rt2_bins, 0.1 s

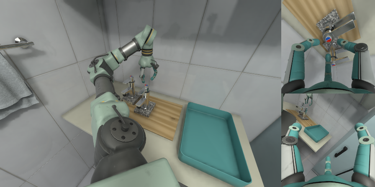R 302 -284 405, 34 94 -7, 94 -33 7, 142, tips 0 -82 147, 71 41 147, -71 41 147. L 260 643 276, 4 8 -100, -74 -66 -8, 53, tips 0 36 147, 29 -17 147, -29 -17 147. Base. Head 72 35. Camera 43 93 577, 25 77 -58, 95 -31 0

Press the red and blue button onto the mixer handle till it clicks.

0 128 128 128 128 128 128 0 128 128 128 128 128 128 128 128 128 126 125 138 157 119 112 110 128 128 128 128 128 128 128 128 128 128 128 128 128 128
